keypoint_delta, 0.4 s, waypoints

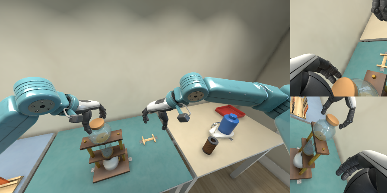R 42 324 295, 0 100 0, -87 0 49, 67, tips 15 6 124, 21 88 126, 4 88 125. L -205 312 288, 0 100 0, -25 0 -97, 70, tips 16 -4 125, 22 -90 126, 4 -89 126. Base. Camera 686, 0 53 85, 100 0 0

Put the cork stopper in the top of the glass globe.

R500500500504500498496500502t500499500i500500500m500500500 L481477482498500496500500504t499500500i500499500m500500500
